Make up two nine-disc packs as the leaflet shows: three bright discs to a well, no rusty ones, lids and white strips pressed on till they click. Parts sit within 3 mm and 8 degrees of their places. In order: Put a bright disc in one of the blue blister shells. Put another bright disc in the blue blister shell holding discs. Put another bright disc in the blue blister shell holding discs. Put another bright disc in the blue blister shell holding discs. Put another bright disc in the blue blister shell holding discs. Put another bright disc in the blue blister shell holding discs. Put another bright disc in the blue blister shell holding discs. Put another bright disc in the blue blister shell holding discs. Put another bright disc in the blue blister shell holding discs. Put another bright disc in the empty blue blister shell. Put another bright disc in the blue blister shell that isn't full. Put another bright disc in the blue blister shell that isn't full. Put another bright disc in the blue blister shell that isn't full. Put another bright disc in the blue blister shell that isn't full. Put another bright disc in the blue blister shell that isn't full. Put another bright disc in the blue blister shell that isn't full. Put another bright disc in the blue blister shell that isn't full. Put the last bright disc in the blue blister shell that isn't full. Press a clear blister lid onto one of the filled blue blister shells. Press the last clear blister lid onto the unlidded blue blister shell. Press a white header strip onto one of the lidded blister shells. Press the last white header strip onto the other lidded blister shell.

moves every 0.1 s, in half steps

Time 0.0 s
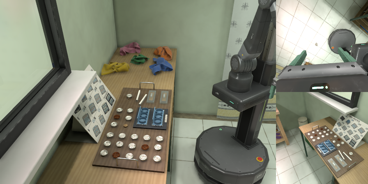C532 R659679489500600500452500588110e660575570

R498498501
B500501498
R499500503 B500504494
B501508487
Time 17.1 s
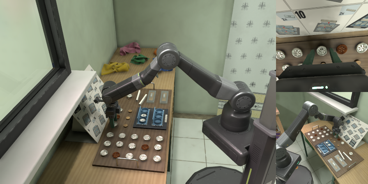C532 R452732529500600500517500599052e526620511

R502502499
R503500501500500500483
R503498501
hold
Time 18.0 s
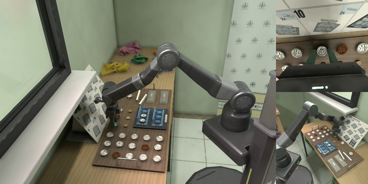C532 R452732529500600500517500599038e526620511

R503496501
R512478504
R527458511
R553452525
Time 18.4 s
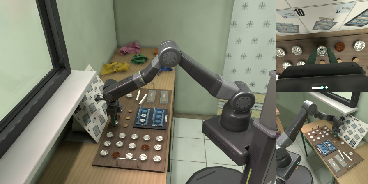C532 R454728530500600500517500599037e529616512

R576458536
R593466544
R598470548
R600476549
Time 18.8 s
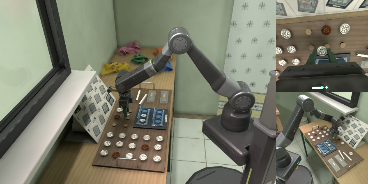C532 R472720539500600500517500599037e541603516

R600482549
R597492549
R588502547
R564520539
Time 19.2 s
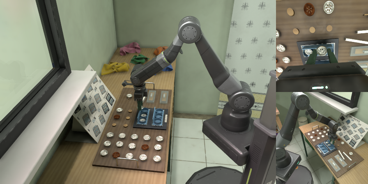C532 R493719549500600500517500599037e551594522

R541534530
R517536518
R502528506
R498514501
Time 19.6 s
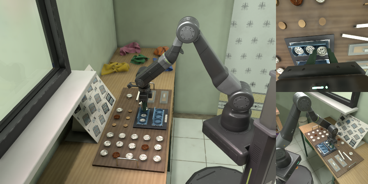C532 R497726554500600500517500599037e549596525

hold
hold
R502498499
R502500499500500500515
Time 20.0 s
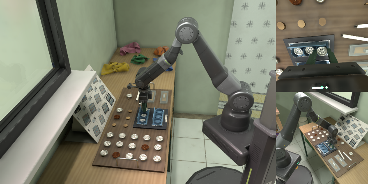C532 R497726554500600500517500599037e549596525

hold
R502498499
hold
hold
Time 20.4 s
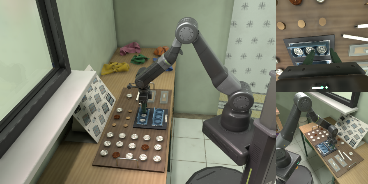C532 R497726554500600500517500599052e549596525

hold
R501494502
R497474502
R489456505
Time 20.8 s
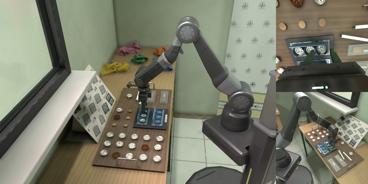C532 R496723554500600500517500599052e550595525

R468458509
R447474514
R427490517
R417500519
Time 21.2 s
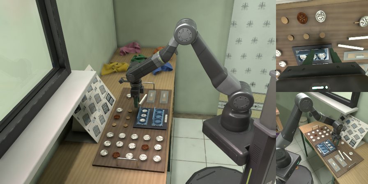C532 R483718557500600500517500599052e547598526

R411508521
R411514521
R417520519
R426522515
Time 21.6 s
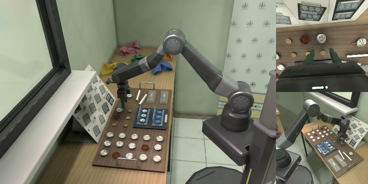C532 R464722562501600500517500599052e535610528

R446524512
R467524508
R485514503
R497504499
